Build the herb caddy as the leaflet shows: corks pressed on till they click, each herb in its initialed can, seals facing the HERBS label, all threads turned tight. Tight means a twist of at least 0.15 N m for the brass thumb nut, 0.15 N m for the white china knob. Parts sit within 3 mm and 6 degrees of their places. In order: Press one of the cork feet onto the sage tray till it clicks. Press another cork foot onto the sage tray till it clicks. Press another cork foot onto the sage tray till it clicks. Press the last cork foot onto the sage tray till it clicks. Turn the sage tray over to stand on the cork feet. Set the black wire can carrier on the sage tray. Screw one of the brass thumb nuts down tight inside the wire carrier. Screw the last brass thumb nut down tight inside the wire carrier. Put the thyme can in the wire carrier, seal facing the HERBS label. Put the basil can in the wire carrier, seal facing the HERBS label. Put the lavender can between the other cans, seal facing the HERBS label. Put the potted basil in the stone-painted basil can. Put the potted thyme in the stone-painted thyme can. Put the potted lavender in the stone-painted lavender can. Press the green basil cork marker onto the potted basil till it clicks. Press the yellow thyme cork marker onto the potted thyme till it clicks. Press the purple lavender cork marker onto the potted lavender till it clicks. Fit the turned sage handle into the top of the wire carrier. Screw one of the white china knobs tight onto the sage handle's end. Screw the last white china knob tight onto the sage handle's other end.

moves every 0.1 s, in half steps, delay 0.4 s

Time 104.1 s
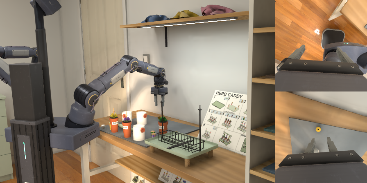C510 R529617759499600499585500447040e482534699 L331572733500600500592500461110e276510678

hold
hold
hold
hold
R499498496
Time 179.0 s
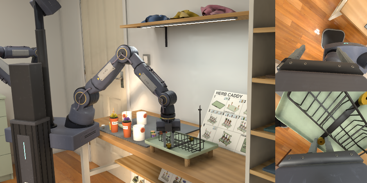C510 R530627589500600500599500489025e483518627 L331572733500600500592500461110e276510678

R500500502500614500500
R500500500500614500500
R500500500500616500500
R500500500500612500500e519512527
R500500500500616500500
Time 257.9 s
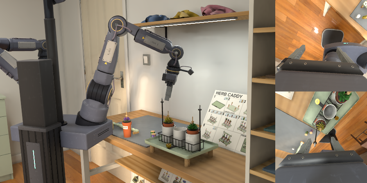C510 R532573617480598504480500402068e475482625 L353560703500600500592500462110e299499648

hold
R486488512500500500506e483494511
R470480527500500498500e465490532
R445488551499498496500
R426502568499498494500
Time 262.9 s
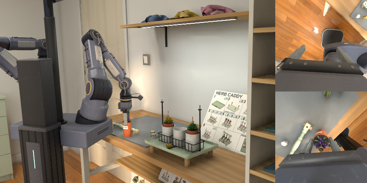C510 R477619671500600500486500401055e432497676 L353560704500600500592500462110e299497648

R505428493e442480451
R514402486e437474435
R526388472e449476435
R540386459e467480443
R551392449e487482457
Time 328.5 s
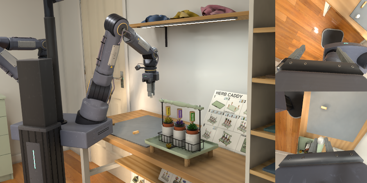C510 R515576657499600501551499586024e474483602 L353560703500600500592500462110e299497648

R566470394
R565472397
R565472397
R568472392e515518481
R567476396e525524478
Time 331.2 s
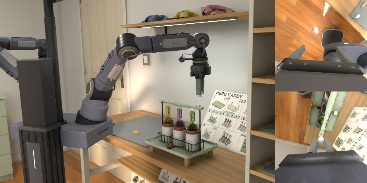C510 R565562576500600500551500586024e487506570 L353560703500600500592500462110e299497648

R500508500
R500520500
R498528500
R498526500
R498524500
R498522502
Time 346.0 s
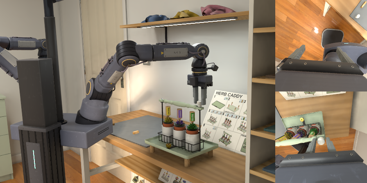C510 R565573577501600501565500424035e488514563 L353560703500600500592500462110e299497648

R498500500500386500500
R498500502500402500500
R498498502500422500500
R498498502500454500500
hold
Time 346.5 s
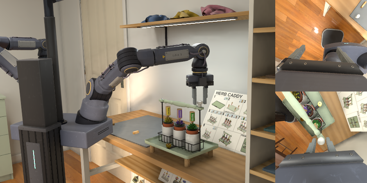C510 R565573577500600500597500525035e489521560 L353560703500600500592500462110e299497648

hold
hold
R498498500500500500465
hold
hold
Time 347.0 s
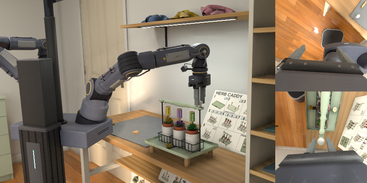C510 R565573577499600500567500574035e490524558 L353560703500600500592500462110e299497648

hold
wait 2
R500498500500518498500
R500498500500548498500
R500498500500578500500e497490505
R500498500500602500500
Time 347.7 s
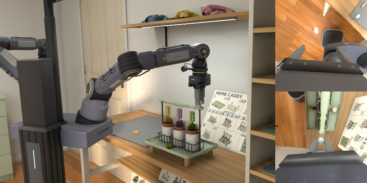C510 R565573577499600500567500574024e490524558 L353560703500600500592500462110e299497648

R498498500500612500500
R498498500500616500500
R498498500500618500500
R498498500498616500500
R498498500498616500500
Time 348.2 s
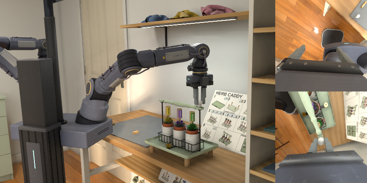C510 R565573577500600501596500529024e489521559 L353560703500600500592500462110e299497648

R498498500500616500500e499478516
R498500500500618500500
R498500500500620500500
R498500500500618500500
R498500502500616500500
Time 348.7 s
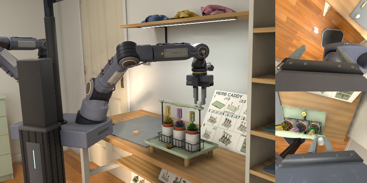C510 R565573577500600500569500428024e488514564 L353560703500600500592500462110e299497648

R498500502500616500500
R498500502500616500500
R498500502500618500500
R498500502500620500500
R498500502500618500500
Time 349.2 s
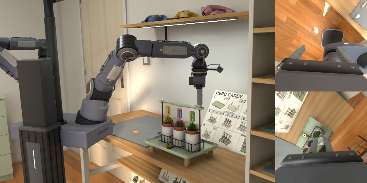C510 R565573576501600500466500406024e487507569 L353560703500600500592500462110e299497648

R498500502500618500500
R498500502500618500500
R498500502500618500500
R498500502500616500500
R498500502500616500500
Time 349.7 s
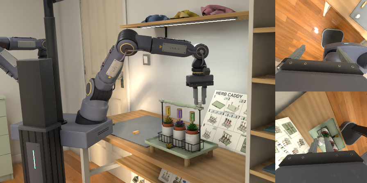C510 R565573576500600499401500488024e488502576 L353560703500600500592500462110e299497648

R498500502500606500500
R498500502500590500500
R500500502500562500500
R500500502500530500500
hold
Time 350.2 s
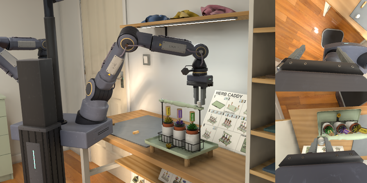C510 R565574576500600500445500583024e489498582 L353560703500600500592500462110e299497648

hold
R500500502500498500511
hold
hold
hold
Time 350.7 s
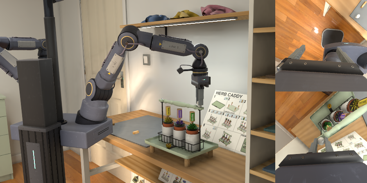C510 R565574576499600500490500599024e489497584 L353560703500600500592500462110e299497648

R498498500500494500500
R498498500500468500500
R498498498500438500500
R498498500500410500500e496504490
R498498500500390498500
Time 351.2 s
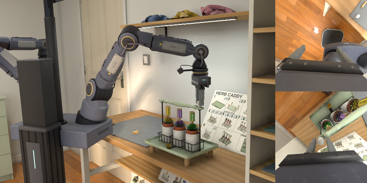C510 R565574577499600500489500599035e489497584 L353560703500600500592500462110e299497648

R498498500500384500500
R498498500500384500500
R500500500500384500500
R498500500500384500500
R500498500500382500500
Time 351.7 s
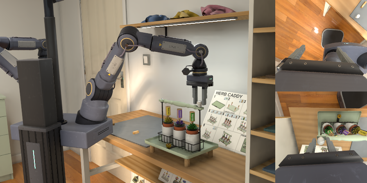C510 R565574577500600499424500565035e489498582 L353560703500600500592500462110e299497648

R498498500500380500500
R498498500500382500500
R498500500500382500500
R498500502500384500500
R500498502500384500500
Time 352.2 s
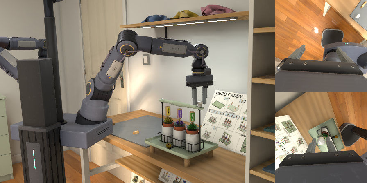C510 R565574577500600500408500462035e487503575 L353560703500600500592500462110e299497648

R498498500500382500500
R498500500500384500500
R498500502498382500500
R500498502498382500500
R498498502500382500500
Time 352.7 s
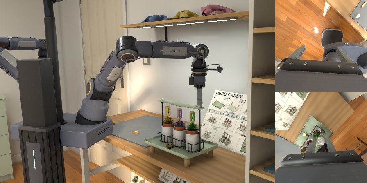C510 R565573577501600500493500400035e487509568 L353560703500600500592500462110e299497648

R498500500500382500500
R498500500500384500500
R498498502500382500500
R498498502500384500500
R498500500500386500500
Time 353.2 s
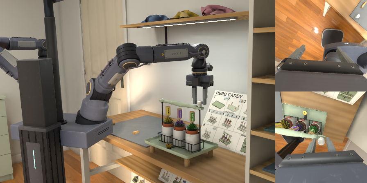C510 R565574577500600501586500450035e488516562 L353560703500600500592500462110e299497648

R500500500500400498500
R500498500500420498500
R498498502500454500500
hold
R498498500500498500500
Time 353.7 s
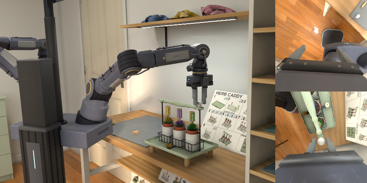C510 R565574577499600501585500552035e489522559 L353560703500600500592500462110e299497648

R498498500
R498498500500500500465
hold
hold
hold
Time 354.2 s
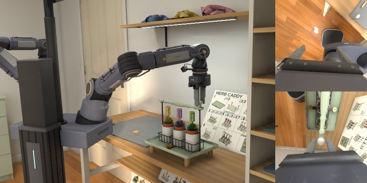C510 R565574577500600501567500574035e490524558 L353560703500600500592500462110e299497648

hold
hold
R498498502500506500500
R498498502500532500500
R498498502500562500500
R498498502500590500500e497486507
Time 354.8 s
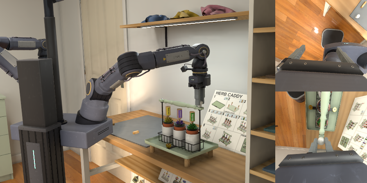C510 R565574577500600501567500574024e490524558 L353560703500600500592500462110e299497648

R498498502498608500500
R498498502498616500500
R498500502500618500500
R498500500500620500500
R498500500500616500500
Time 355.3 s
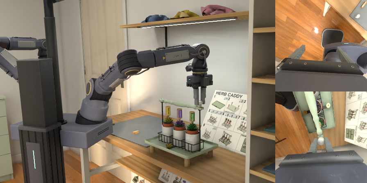C510 R565574577500600501592500540024e489522559 L353560703500600500592500462110e299497648

R498500502500618500500
R498500502500618500500e498480514
R498500502500620500500
R498500502500620500500
R498500502500616500500
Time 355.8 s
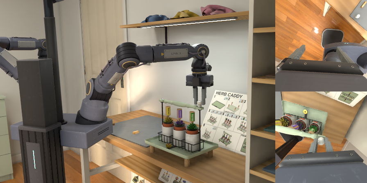C510 R565574577501600500577500436024e488515563 L353560703500600500592500462110e299497648

R498500502500614500500
R498500502500618500500
R498500502502620500500
R498500502502618500500
R498500502500616500500
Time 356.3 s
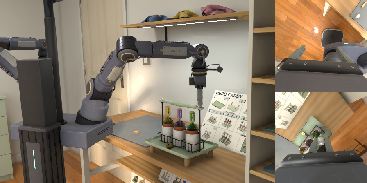C510 R565574576501600499477500403024e487508569 L353560703500600500592500462110e299497648

R498500502500618500500
R498500502500618500500
R498500502500620500500
R498500502500618500500
R498500502500616500500
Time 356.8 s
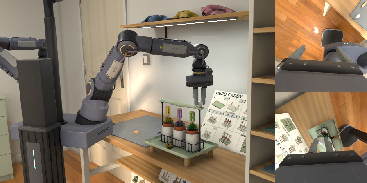C510 R565574576500600499403500477024e488503575 L353560703500600500592500462110e299497648

R498500502500614500500
R498500502500598500500
R498500502500578500500
R498500502500544500500
R498500502500516500500
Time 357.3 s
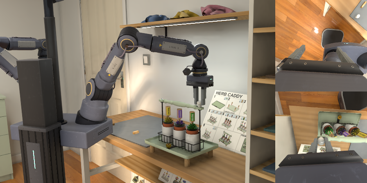C510 R565574576500600500436500577024e489499581 L353560703500600500592500462110e299497648

hold
hold
R498500502500500500511
hold
hold
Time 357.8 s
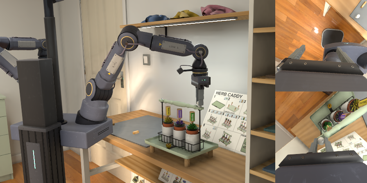C510 R565574576500600500489500599024e489497584 L353560703500600500592500462110e299497648

hold
R500498500500494500500
R500498500500468500500
R498498500500436500500e499502494
R498498500500410500500
R498498498500392500500
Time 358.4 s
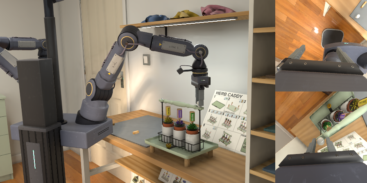C510 R565574577500600500489500599035e489497584 L353560703500600500592500462110e299497648

R500498498500386498500
R500498500500384498500
R498500502500380500500
R498500500500384502500
R498498500500384500500
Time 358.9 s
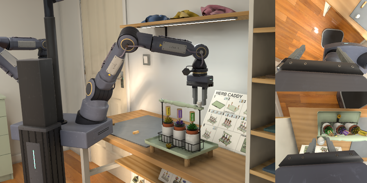C510 R565574577499600500425500566035e489499581 L353560703500600500592500462110e299497648

R498498500500384500500
R498500502500382500500e499516480
R500500502500382500500
R498498500500384500500
R498498500500382500500
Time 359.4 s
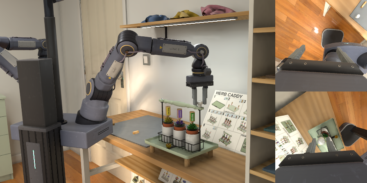C510 R565574577500600500408500461035e488503574 L353560703500600500592500462110e299497648

R498498500500382500500
R500500502500382500500
R500500502500382500500
R498498502500382500500
R498498500500384500500
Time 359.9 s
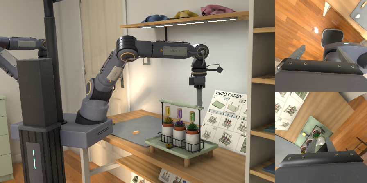C510 R565574577500600500493500400035e487509568 L353560703500600500592500462110e299497648

R498500500500382500500
R498500502500384500500
R498498502500382500500
R498498502500380498500
R498500500500386498500
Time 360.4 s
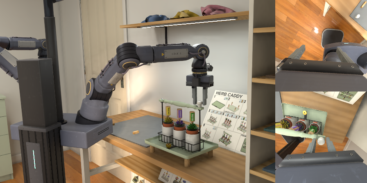C510 R565574577500600501586500450035e488516562 L353560703500600500592500462110e299497648

R498498500500400500500e506526489
R498498500500422500500
R500500502500454500500
hold
R498498502
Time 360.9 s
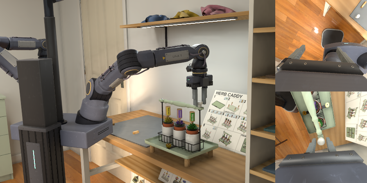C510 R565574577500600501585500553035e489522559 L353560703500600500592500462110e299497648

hold
hold
hold
hold
hold
R498498500500500500465
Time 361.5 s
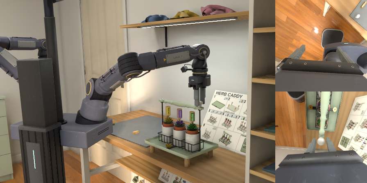C510 R565574577500600501567500574035e490525558 L353560703500600500592500462110e299497648

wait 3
R500498502
hold
R500498502500512500500
R500498502500536500500
R500498502500566500500
R500500502498596500500
R498500502498612500500
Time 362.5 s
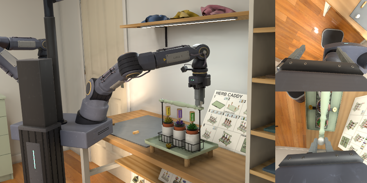C510 R565574577499600501567500574024e490525558 L353560703500600500592500462110e299497648

R498500500500616500500
R498500500500618500500e496480511
R498500502500616500500
R498502502500616500500
R498502502500614500500
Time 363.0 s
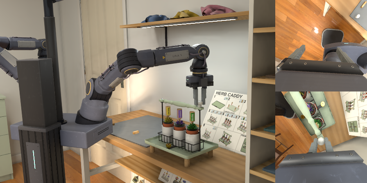C510 R565574577500600500599500516024e489521560 L353560703500600500592500462110e299497648

R498502502500616500500
R498502502500616500500
R498502502500616502500
R498502502500618502500
R498504502500616500500
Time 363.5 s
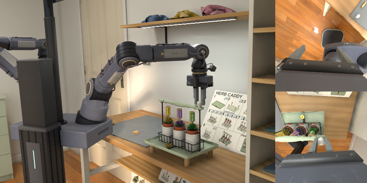C510 R565574577501600500558500419024e488514564 L353560703500600500592500462110e299497648

R498504502500616500500
R498504502500618500500
R498504502500618500500
R498504502500604500500
R498504502500580500500
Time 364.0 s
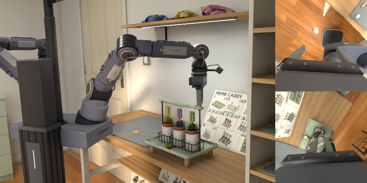C510 R565574576500600500455500411024e487507570 L353560703500600500592500462110e299497648

R498504502502554500500
R498504502500526500500
hold
hold
hold
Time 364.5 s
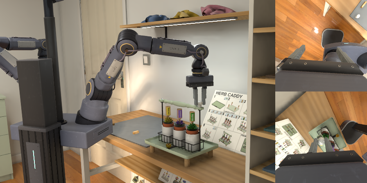C510 R565574576500600499401500487024e488502576 L353560703500600500592500462110e299497648

hold
hold
R498504500502502502516
hold
R498504500500500500500
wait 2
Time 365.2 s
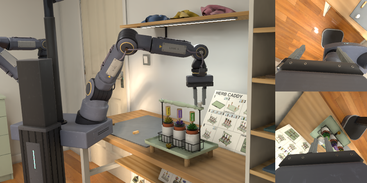C510 R565574577500600499400500498024e488501577 L353560703500600500592500462110e299497648

hold
R496484503
R493460507500498500500
R474446528500490500500
R445450559500476500500
R433468573500470500500
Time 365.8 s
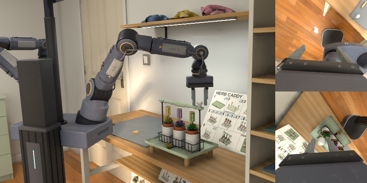C510 R565575577500600500400500498040e488502576 L353560703500600500592500462110e299497648

R438486567500470502500
R446496555500472502500
R451500550500474502500e462468542
R450502555500472502500e460486504
R445504559502468500500e456500466
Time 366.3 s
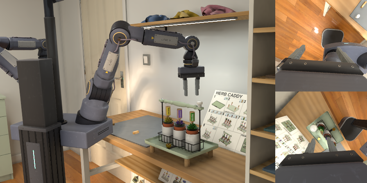C510 R555564587501600500401501483040e478491585 L353560703500600500592500462110e299497648

R439504562502464500500e458510450
R432506571500456500500e466516449
R422510585500446500500e472520450
R414514595500438500500e483520456
R410518597500434502500e497518466
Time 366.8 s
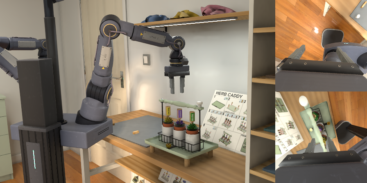C510 R541565602500600500410500457040e467484590 L353560703500600500592500462110e299497648

R408522600500430502500e511516478
R410524595500430502500e523510492
R408526598500428502500e536502508
R412526597502428502500e543494528
R412530597502426502500e544484550
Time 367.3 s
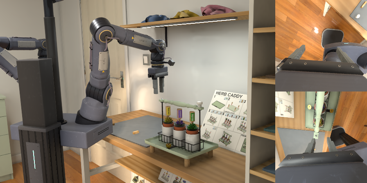C510 R519568625501600499443500418040e461489578 L353560703500600500592500462110e299497648

R410532597500426502500e542476572
R410534597500428502500
R410536599502428502500
R412540597503428504500
R412542595501430504500
